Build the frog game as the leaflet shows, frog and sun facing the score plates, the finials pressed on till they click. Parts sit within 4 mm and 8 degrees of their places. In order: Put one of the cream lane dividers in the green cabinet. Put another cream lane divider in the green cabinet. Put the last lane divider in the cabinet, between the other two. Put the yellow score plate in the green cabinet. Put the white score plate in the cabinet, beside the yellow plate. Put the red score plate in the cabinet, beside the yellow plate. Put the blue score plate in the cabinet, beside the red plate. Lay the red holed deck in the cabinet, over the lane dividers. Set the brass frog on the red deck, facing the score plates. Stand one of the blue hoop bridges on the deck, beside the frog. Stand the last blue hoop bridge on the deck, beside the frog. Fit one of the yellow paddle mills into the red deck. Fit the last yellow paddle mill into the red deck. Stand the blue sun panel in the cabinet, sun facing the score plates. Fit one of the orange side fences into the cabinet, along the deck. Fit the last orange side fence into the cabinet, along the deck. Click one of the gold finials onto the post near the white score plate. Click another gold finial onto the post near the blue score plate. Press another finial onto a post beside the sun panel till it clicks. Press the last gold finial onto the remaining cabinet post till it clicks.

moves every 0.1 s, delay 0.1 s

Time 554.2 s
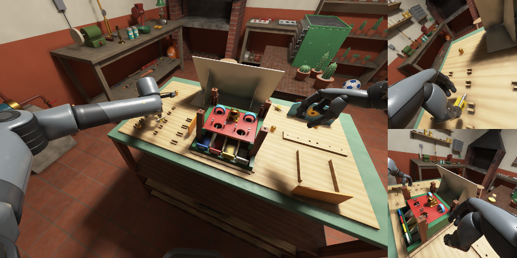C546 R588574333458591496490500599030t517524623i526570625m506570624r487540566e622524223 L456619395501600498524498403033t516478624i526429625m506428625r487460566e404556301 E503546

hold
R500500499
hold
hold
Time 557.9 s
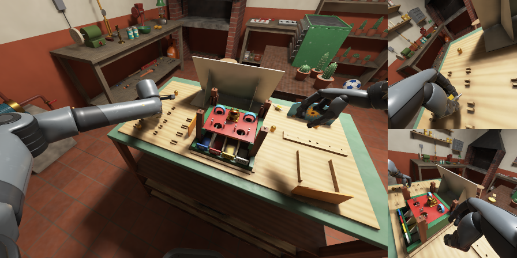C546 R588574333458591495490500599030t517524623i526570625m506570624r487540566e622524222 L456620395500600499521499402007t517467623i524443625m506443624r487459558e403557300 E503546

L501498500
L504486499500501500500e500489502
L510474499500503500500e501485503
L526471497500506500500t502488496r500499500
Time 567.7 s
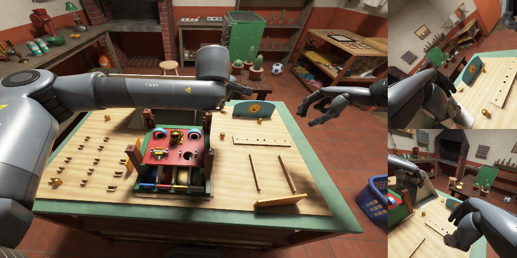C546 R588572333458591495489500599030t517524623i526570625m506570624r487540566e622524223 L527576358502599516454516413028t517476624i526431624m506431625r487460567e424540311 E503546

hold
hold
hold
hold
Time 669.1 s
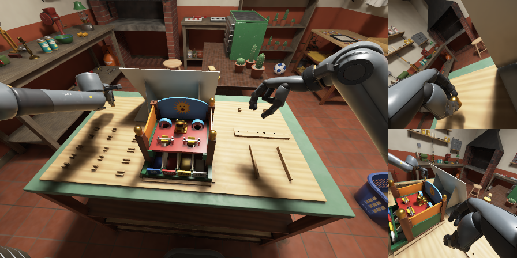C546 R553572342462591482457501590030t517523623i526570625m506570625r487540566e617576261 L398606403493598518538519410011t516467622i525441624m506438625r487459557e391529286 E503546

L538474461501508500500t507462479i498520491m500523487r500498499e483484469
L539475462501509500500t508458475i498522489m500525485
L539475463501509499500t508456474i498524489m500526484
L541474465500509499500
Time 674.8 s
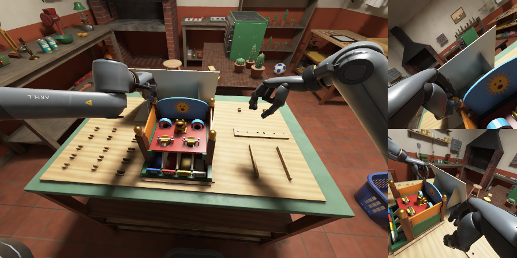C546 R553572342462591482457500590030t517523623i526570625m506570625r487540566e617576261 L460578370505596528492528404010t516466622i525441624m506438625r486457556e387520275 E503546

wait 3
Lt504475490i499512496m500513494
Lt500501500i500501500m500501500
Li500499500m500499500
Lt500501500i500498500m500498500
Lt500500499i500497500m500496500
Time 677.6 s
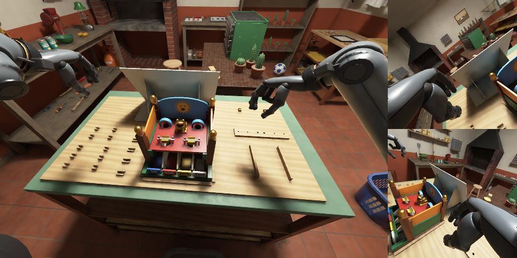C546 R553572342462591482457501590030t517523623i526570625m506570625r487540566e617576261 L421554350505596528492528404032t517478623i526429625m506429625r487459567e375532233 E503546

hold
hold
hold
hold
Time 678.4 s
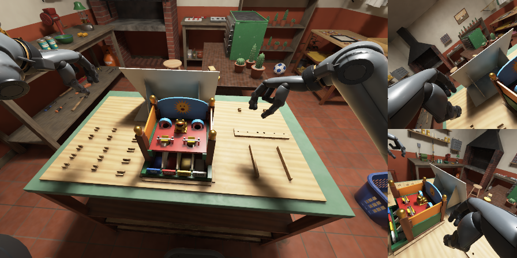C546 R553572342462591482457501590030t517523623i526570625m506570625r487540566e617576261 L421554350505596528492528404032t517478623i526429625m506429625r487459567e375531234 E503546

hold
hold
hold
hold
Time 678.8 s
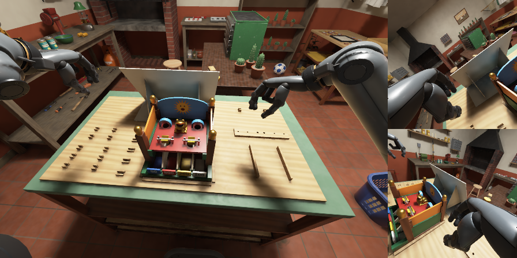C546 R553572342462591482457501590030t517523623i526570625m506570625r487540566e617576261 L421554350505596528492528404032t517478623i526429625m506429625r487459567e375531234 E503546

done
